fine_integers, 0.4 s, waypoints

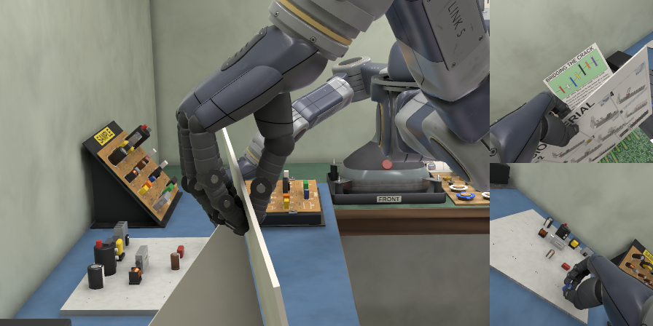R 488 -112 85, 8 1 -100, 97 24 8, 3, tips 16 38 124, 24 58 126, 6 55 125, -9 40 59, -21 39 54. L 170 715 377, -3 -10 -99, -97 -24 5, 0, tips 15 -39 124, 20 -52 125, 5 -50 124, -12 -48 121, -28 -50 109. Base. Camera 7 1209 531, 30 -93 -22, -95 -30 -3
48767,-11174,8503,18944,24328,973,334,1580,3791,12426,2360,5765,12560,552,5485,12490,-949,4012,5925,-2094,3937,5399,17030,71527,37690,23952,-18785,529,0,1550,-3934,12357,2047,-5172,12465,523,-4994,12387,-1218,-4785,12135,-2786,-4974,10943,0,0,0

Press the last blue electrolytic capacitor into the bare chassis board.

47713,-22571,11119,18948,24357,952,0,1557,5095,11923,2207,4960,12244,552,4885,12290,-1042,4182,5666,-2094,4037,5199,17013,71513,37777,23961,-18783,526,0,1819,-7304,10469,1885,-2782,11100,505,-4075,11867,-1152,-4449,11958,-2779,-4968,10941,-8,-20,0
